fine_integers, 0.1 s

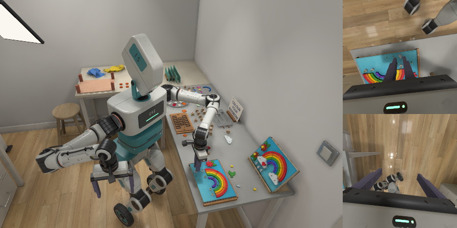R 330 -420 233, 0 0 -100, -64 -77 0, 128. L 455 41 72, 0 -1 -100, -79 62 -1, 21. Base. Camera 859 -707 1064, -51 63 -59, 77 64 2
33012,-41990,23254,-29499,10748,46,12800,45464,4072,7223,-13764,28221,-114,2065,0,0,0

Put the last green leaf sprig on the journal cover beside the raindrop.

33020,-41957,23268,-29503,10750,44,12800,47974,6503,8423,-13791,28221,-118,6065,0,1,-4
